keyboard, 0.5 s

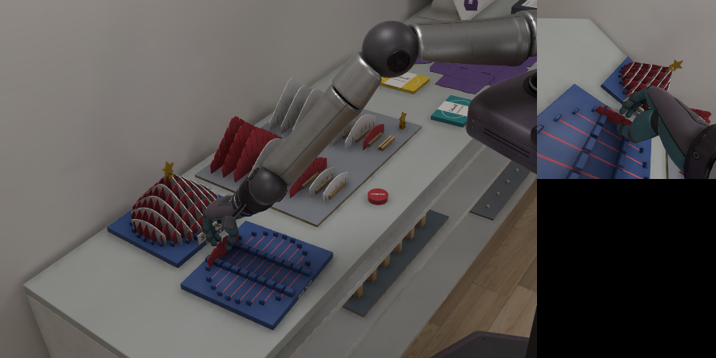R -170 943 1118, -6 99 9, -84 -10 53, 18, tips 15 30 125, 24 63 126, 7 64 125, -10 40 63, -21 39 58. Base. Camera 997, -4 57 82, 100 7 0

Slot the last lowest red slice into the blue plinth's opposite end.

> r19 x1 thumb 0 1 0 ring 0 0 1
